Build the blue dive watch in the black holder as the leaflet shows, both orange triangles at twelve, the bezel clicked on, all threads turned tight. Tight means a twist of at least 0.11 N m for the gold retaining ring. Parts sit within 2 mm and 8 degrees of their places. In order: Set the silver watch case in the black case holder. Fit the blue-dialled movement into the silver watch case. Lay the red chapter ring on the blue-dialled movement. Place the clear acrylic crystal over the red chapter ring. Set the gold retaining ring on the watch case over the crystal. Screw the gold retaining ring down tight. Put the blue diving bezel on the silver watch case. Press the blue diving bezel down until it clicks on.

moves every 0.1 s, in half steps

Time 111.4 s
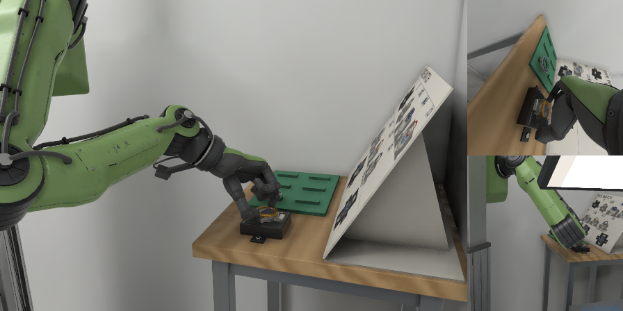C515 R514570423549577459564500577022t516521606i517572607m506544570r490540562e433532364

R502500501509536511500m500500497
R503500499513540513500t501504499i501495499m500500497r500501497
R504500498517548514500m500500497
R505500496523554515500m500500497r500501497
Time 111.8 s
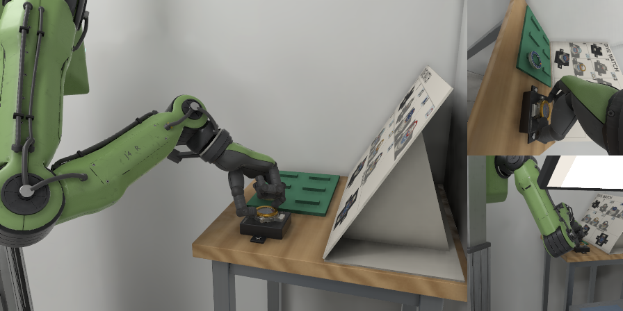C515 R514570423528585456584499554022t516521606i517572608m506544566r490542559e433544375

R505500496526562515500t501505499i501494498
R505500496532568514500i501493498m500501498r500501498
R503500495535572509500t501506499m500501498
R502500494536574504500
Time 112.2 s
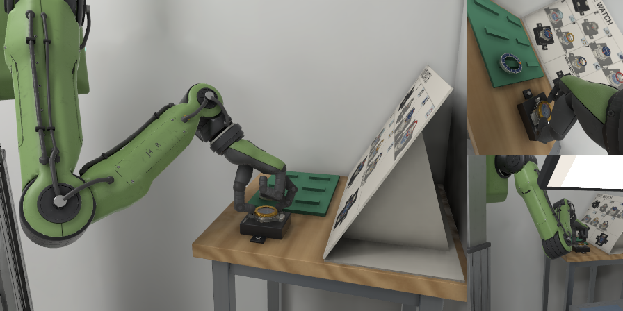C515 R514570424503596471600500508022t516521606i517572607m506545563r490543556e439550385

R503500492536574500500
R500502493535570494500
R500502493535566490500
R497502493533560486500
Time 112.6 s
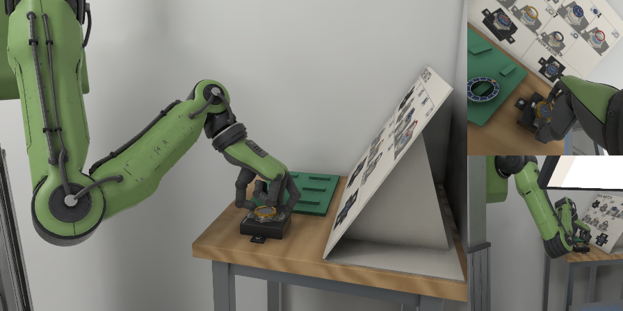C515 R513571424499600497591500459022t517521607i517572607m506545563r490543556e443550387

R497502493532552485500
R499502494523536487500
R498502496513518492500
R499502497
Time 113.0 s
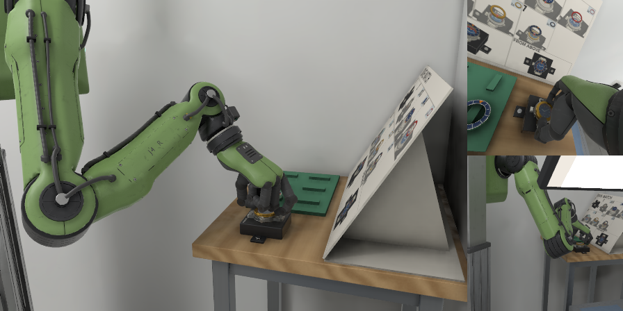C515 R513571424508599510580500440022t517521607i517572607m506545563r490543556e441549384

hold
hold
R499502497499498502500t500503499i500497499
R501502498496494502500t500499500i500499500
R501500498488484507500t500498500i500502500
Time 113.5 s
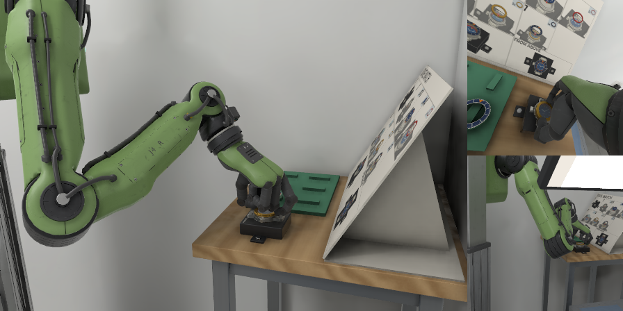C515 R513571424506599508582500442023t518520607i517572607m506545563r490543556e441549384

R502500501481470511500t499497500i500503500
R503498502471454515500t499496500i499505500
R502498504467442514500t499498500m500499505r500499504
R502498504462432511500m500500506r500499505
